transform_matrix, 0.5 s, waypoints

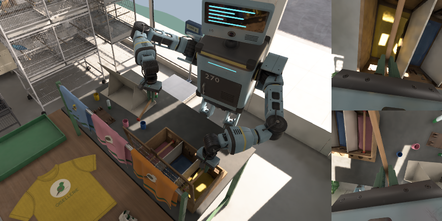R 435 -269 320, 7 2 -100, 20 -98 -1, 11. L 564 157 137, 8 -1 -100, -18 -98 0, 11. Base. Camera 1220 337 1242, -59 -38 -72, -55 84 0
right matrix: 0.976 0.204 0.075 0.435 0.203 -0.979 0.021 -0.269 0.078 -0.006 -0.997 0.320; gripper: 0.011
left matrix: 0.980 -0.181 0.083 0.564 -0.180 -0.984 -0.010 0.157 0.083 -0.005 -0.996 0.137; gripper: 0.011
base: 0.000 0.000 0.000

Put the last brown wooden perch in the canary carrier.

right matrix: 0.976 0.204 0.075 0.436 0.203 -0.979 0.021 -0.268 0.078 -0.006 -0.997 0.321; gripper: 0.000
left matrix: 0.980 -0.181 0.084 0.564 -0.181 -0.983 -0.011 0.157 0.084 -0.005 -0.996 0.125; gripper: 0.000
